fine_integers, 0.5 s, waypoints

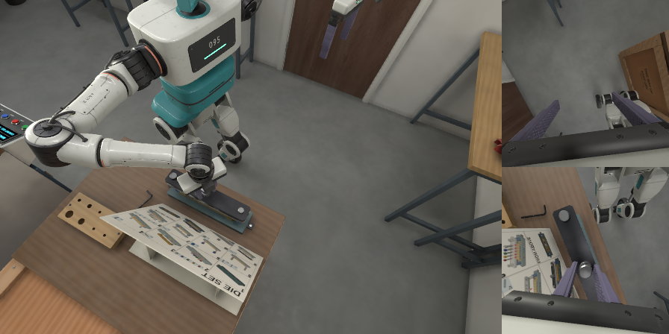R 384 -317 137, -11 4 -99, 30 96 0, 39. L 407 330 346, 0 0 -100, 0 -100 0, 128. Base. Camera 686 -488 910, -28 38 -88, 76 64 4
38396,-31666,13721,-4528,-29965,-290,3895,40700,33003,34566,31414,3,-4,12800,0,0,0

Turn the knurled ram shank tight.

38302,-31549,14100,-4680,-31013,24,3895,40687,33001,34574,31414,4,0,12800,-2,-1,-1
